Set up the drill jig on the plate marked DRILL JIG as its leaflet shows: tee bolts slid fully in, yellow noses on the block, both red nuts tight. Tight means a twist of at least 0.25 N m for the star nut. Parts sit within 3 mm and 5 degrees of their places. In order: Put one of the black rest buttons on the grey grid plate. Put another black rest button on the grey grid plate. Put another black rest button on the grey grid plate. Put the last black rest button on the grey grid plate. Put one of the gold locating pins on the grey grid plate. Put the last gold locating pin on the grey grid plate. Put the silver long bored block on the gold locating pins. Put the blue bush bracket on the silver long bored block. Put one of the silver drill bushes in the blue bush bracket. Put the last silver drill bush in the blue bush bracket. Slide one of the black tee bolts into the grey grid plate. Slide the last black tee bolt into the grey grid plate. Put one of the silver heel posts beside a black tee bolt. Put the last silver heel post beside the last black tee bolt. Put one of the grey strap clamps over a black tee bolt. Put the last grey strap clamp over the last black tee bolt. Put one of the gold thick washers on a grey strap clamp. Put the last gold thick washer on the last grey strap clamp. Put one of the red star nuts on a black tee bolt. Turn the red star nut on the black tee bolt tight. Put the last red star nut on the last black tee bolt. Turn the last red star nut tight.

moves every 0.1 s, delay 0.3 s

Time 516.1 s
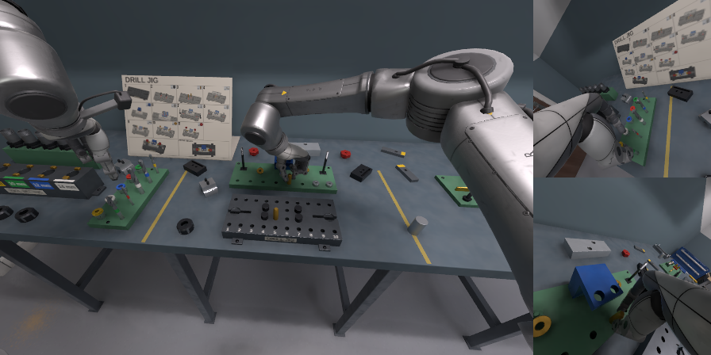C540 R518601374500600500590500543003t516536634i517563637m507547580r489543571e568523326 L414565338500600500564500423015t515472634i516427635m507453580r489457571e359507269 E505540

Rt501513496i502487496m500500496r500500497
R501499499t501513496m500500497r500500497
Rt501512496m500500497r500500497
Rt500508498i501491497m500500497r500500497
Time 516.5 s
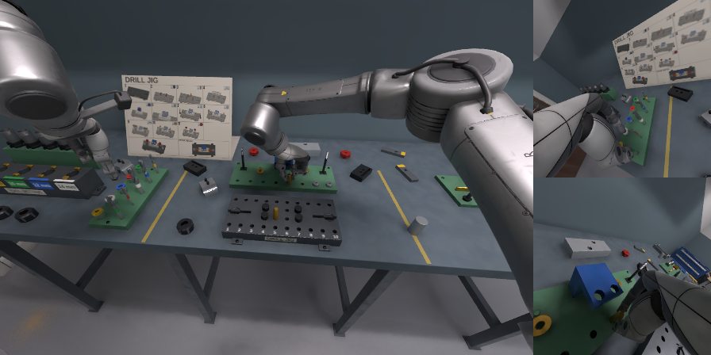C540 R518601374500600500590500543002t516537634i517561636m507548577r489543568e568523326 L414565338500600500564500423015t515472634i516427635m507453580r489457571e359507269 E505540

Rt500505499i501494498m500500497r500500497
Rt500505499m500500497r500501497
Rm500500497
Rr500502499
